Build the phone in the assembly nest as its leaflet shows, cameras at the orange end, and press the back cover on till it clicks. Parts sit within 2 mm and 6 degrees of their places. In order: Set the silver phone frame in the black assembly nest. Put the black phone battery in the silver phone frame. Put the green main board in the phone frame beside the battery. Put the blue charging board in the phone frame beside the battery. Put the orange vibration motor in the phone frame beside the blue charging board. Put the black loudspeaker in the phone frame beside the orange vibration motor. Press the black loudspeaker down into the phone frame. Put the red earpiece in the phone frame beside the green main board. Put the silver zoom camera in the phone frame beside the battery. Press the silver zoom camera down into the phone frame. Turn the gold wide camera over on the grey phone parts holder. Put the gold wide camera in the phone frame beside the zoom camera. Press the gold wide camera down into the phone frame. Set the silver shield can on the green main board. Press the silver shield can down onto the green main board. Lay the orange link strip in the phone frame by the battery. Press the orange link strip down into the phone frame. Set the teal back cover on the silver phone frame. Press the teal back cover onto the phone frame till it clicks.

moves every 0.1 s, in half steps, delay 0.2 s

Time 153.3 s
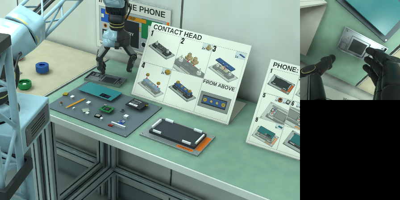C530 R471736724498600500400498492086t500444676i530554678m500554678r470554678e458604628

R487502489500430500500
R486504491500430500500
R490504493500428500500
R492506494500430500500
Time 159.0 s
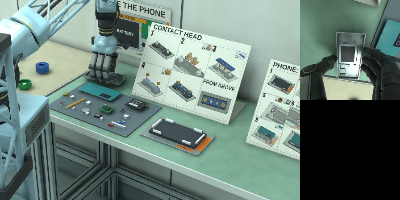C530 R462739717500600498463498407074t500450676i530547678m500547678r470546678e465602623

R500472398499548502500
R499480391499560502500
R503488388499568502500
R503492388499572502500
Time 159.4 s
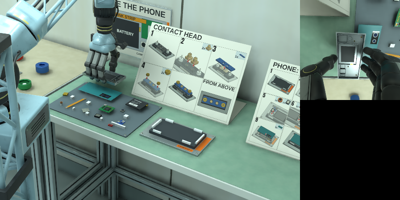C530 R461731700499600499443499418074t500450676i530547678m500547678r470546678e465585614

R507494388499572502500
R512496388499570502500
R515498390497570501500
R520500390497570501500
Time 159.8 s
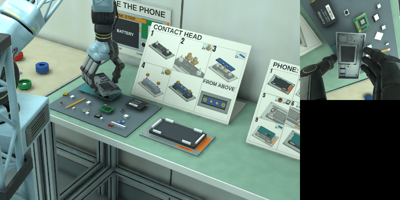C530 R462729677498600500410499457074t500450676i530547678m500547678r470546678e461569604

R525500392499570502500
R531500393499570502500
R538500394497570501500
R545500397497570501500
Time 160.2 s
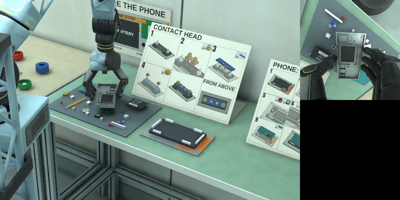C530 R466729654498600501400498507074t500450676i530547678m500547678r470546678e458559596

R553500403499570502500
R566498409500570500500
R575500418498570499500
R585500430497570501500
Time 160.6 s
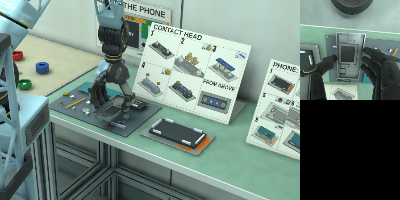C530 R475729633498600502417497555074t500450676i530547678m500547678r470546678e458553588

R595500441499570502500
R602500454500570500500
R605500466498568499500
R605500484498568499500
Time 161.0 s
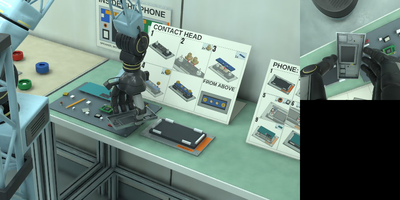C530 R490729619499600502450497586074t500450676i530547678m500547678r470546678e465553581

R607502494500570500500
R598504503501570498500
R583508507501568498500
R564510511501558498500
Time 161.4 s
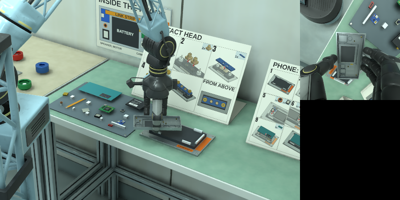C530 R515729613499600502505498600074t500450676i530547678m500547678r470546678e471557580

R547512509500546500500
R526512506498530499500
R512510503499516497500
hold
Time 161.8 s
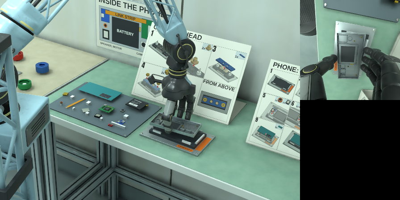C530 R529731615500600502546498589074t500450676i530547678m500547678r470546678e475563585

hold
hold
R499500502
hold
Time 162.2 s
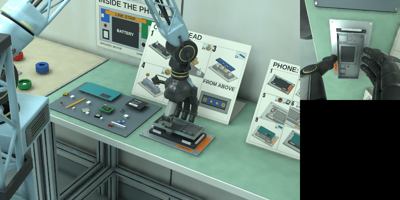C530 R531732615501600502553498585074t500450676i530547678m500547678r470546678e475565587

hold
R500500500502500501500
hold
hold
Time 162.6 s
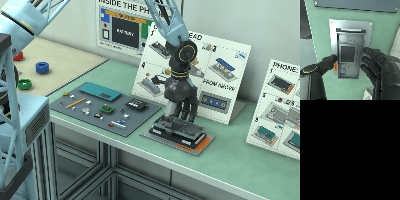C530 R531733615501600502552498585074t500450676i530547678m500547678r470546678e475565587

hold
R497506501
R497514501
R499518502
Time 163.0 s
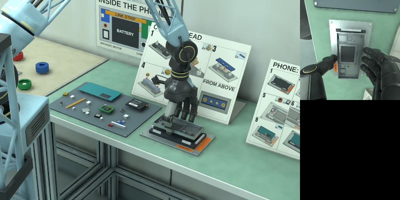C530 R531733615501600502552497585074t500450676i530547678m500547678r470546678e475565586

R500516500
R500510500
R500506500
hold
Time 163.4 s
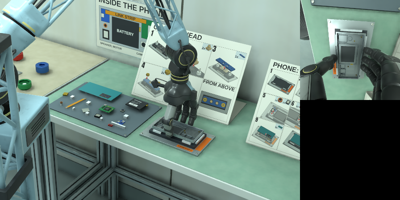C530 R531736615501600502552498585074t500450676i530547678m500547678r470546678e477567587

R500502500t500506500r500496500
Rt500502500i500499500m500499500r500499500
Rt500499500i500501500m500501500r500501500
hold
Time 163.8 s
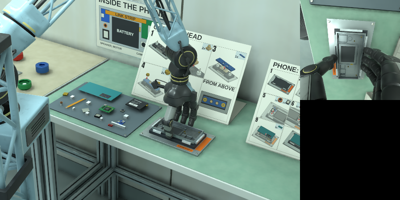C530 R531737615501600502552497585074t500450676i530547678m500547678r470547678e477568587

Rt500499500i500501500m500501500r500501500
Rt500499500i500502500m500501500r500501500
Rt500497500i500504500m500503500r500503500
Rt500494500i500506500m500506500r500506500
Rt500496500
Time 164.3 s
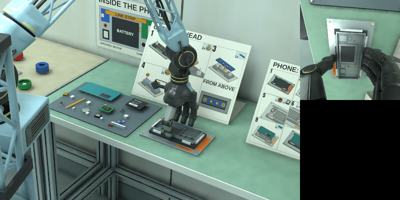C530 R531737615501600502552497585077t500448676i530548678m500548678r470548678e477568587

hold
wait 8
Rt500498500i500504500m500502500r500504500
Rt500489503i500516500m500511502r500517500
Rt500476503i500542496m500524502r500542496
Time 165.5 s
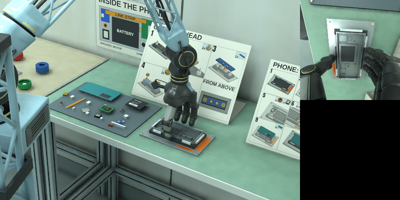C530 R531737615501600502552497585086t500444676i530554678m500554678r470554678e477568587

Rt500471501i500551490m500529500r500551490
Rt500475499i500552480m500526498r500552480
Ri500531483r500531483
Rt500490497i500517487r500516488
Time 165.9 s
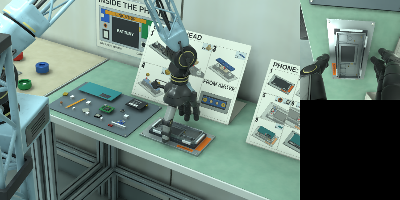C530 R531737615501600502552497585127t500424679i530591676m500575681r470591676e477568587

Rt500495498i500507494r500505495
Rr500505496
R500498500
R500496500
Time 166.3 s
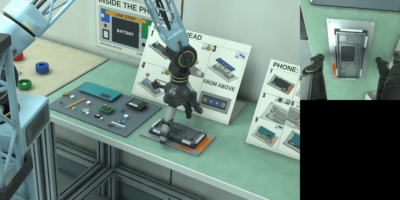C530 R531737615501600502552497585152t500409677i530623658m500591678r470619662e477568587

R500492500r500505496e490494506
R500486500e487492505
R496482503r500502498e485488504
R491480509500506500500e482486505
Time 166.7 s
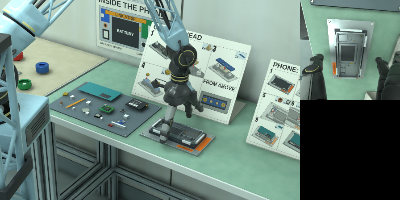C530 R531736615501600502552497585152t500407676i530625657m500591678r470623659e476567588

R485482517500512500500t500504500m500496500e476488513
R479486525498520499500t500507500m500493500e470494521
R476490531498524499500t500510500m500490500e468496529
R475494534500528500500t500510499m500490499e466500535
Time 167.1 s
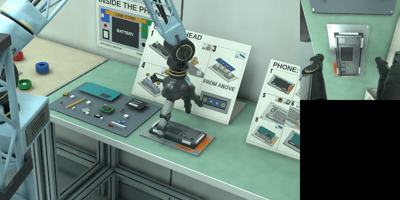C530 R529732618501600502557497582152t500409676i530625657m500588679r470625657e473565589

R474496536500532500500t500510499m500490499e465502536
R473498534499532502500t500508500m500490500e466504535
R473496534499532502500t500507500m500490500
R473498534500532500500t500506500m500489500
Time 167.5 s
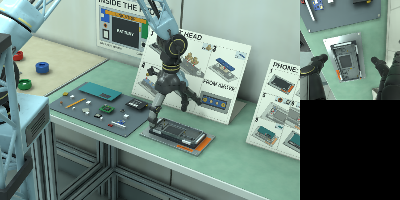C530 R524731625502600501574497568130t500422676i530625657m500575678r470625657e466564596

R475500534500532500500t500507500m500488500
R475500534500530500500t500507500m500488500
R476500533499532502500t500508500m500489500
R473498534499532502500t500508500m500489500
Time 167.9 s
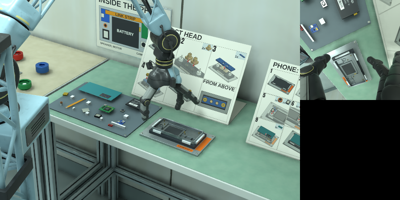C530 R519730631502600501586498551112t500428676i530625657m500563678r470625657e458565602

R475498534500532500500t500509500m500489498
R474500536500530500500t500509500m500488493
R473500534500530500500t500509499m500490490
R473500534500532500500t500509500m500496495
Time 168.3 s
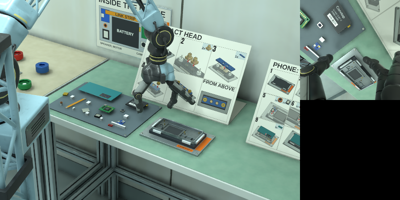C530 R514730638501600500596499529090t500436676i530625657m500550678r470625657e451567609

R474500532500532500500t500509500m500498496
R473502534502532501500t500509497
R475502534502532501500t500511492
R475502534499530502500t500505496m500498499
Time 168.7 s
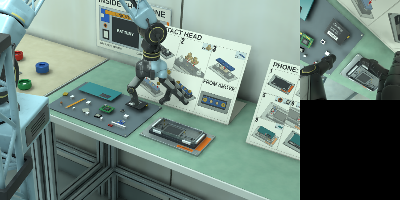C530 R507730646501600500600499504070t500447676i530625657m500540669r470625657e444569614

R475502534499530502500t500503502i500497502m500494499r500496503
R474504532500532500500t500502497i500500499m500501500r500500499
R476506533500532500500t500503498i500501499m500500499r500501500
R475508534502532501500t500504497i500499501m500498499r500499501
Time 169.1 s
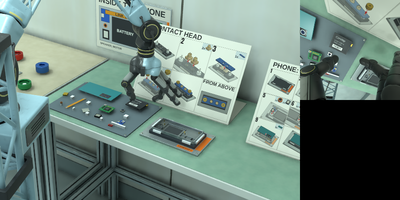C530 R502731653500600500598500480059t500454673i530623658m500537668r470623659e437571619

R476510531502532501500t500501495i500501500m500502500r500501499
R480510524500532500500
R484510519500528500500m500503501
R490514515500522500500
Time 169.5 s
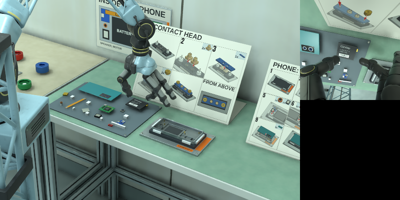C530 R498732659500600500592500460055t500458669i530623658m500537667r470623658e430575624

R497512507500516500500r500501500e489516513
R498508504500510500500e492510507
Re496504503
hold
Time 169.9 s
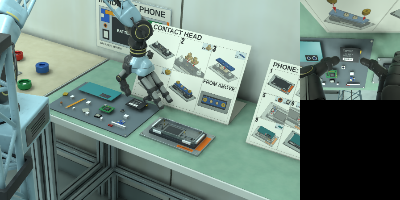C530 R496735662500600500583500444058t500458665i530625657m500540668r470626656e427578628

hold
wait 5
R501510498
R504520497
R504526497
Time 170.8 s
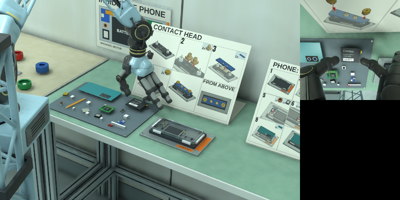C530 R495735662500600500583500444058t500458665i530625657m500540668r470625657e426579628

R503522499
R501516498
R501510498
hold
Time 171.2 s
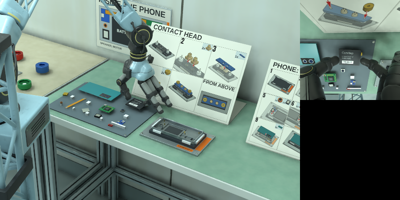C530 R496740662500600500583500444058t500458665i530625657m500540668r470625657e428582629

R500502500
Rm500498497
Rm500495493
Rm500495493
Rt500501500m500500501
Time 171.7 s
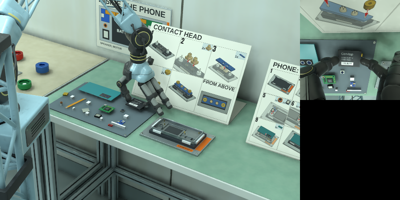C530 R496741662500600500583500444058t500458665i530625657m500539667r470625657e429583629

Rt500504499i500498501m500497503r500498502
Rt500505499i500495504m500496503r500495504
Rt500505498i500494505m500494498r500493506
Ri500492506r500494505
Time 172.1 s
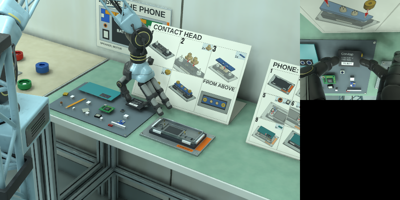C530 R496741662500600500583500444055t500458665i530624658m500537665r470625657e429583629

Rt500504498i500492506m500494497r500492506
Rt500504499i500492506m500493498r500492506
R500500500t500505498i500492505m500492497r500492506
Ri500492505r500492505
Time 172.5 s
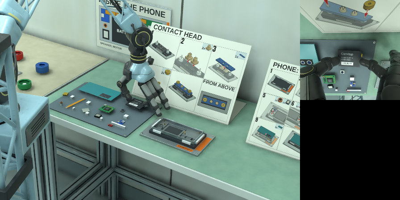C530 R496741662500600500583500444053t500461664i530615664m500537665r470617664e429582629

Ri500492505r500493504
Ri500492505r500495503
Ri500492505r500494503
R500498500i500493504r500494503
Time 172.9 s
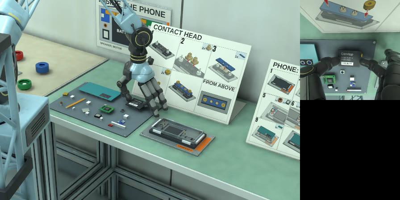C530 R496741662500600500583500444053t500460663i530606670m500537664r470606671e429583629

R500494500
R500486500r500495502
R502472496r500495502
R508462488
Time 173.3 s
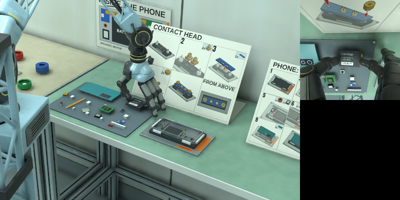C530 R496740662500600500583500444053t500460663i530598675m500537664r470600674e428582629

R522460468
R536466448
R552476429
R560486416e550478469
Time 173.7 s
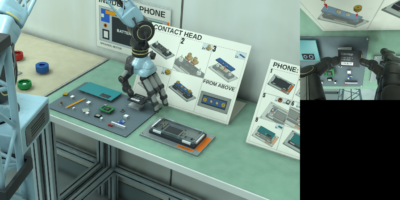C530 R499733657501600500583499444053t500460663i530597676m500537664r470596676e428577626

R564492409500498500500e558484468
R565498407500496500500e560486467
R564500409e563490466
R563502410500498500500e561494465
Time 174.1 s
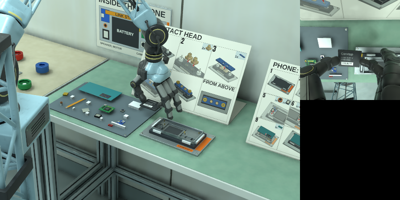C530 R511730640500600500583500445053t500460663i530597676m500537664r470596676e438572619

R557504419500498500500
R549508430498498499500
R537512447498498499500
R527514462
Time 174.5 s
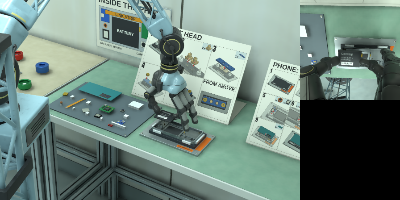C530 R523731622500600501584500446053t500460663i530597676m500537664r470596676e451570612

R516512476
R507508490
R501504498
hold
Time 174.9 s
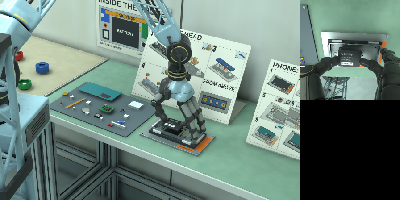C530 R528734615500600500585500447053t500460663i530597676m500537664r470596676e458572609

R500500500
R500500500500498500500
hold
hold
hold
